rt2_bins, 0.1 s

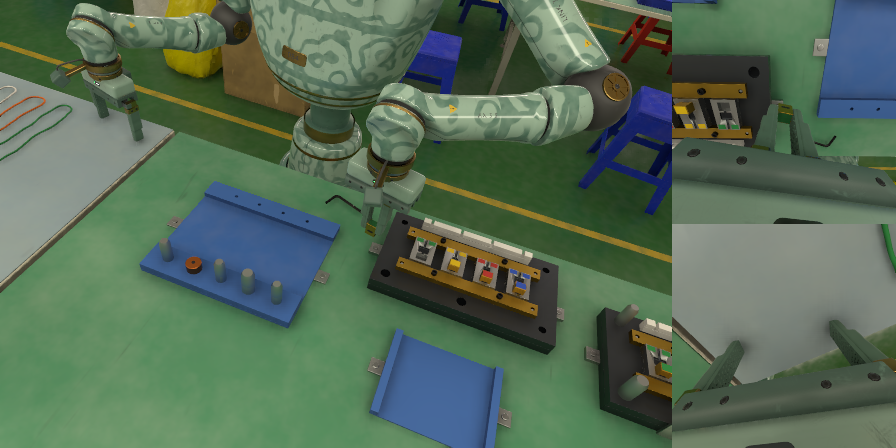R 359 -310 13, 0 0 -100, 0 -100 0, 110. L 301 312 96, 0 0 -100, 7 -100 1, 17. Base. Camera 794 529 644, -59 -35 -73, -60 80 11

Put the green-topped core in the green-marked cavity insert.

0 128 128 128 128 128 128 0 121 144 127 128 129 140 255 128 128 128
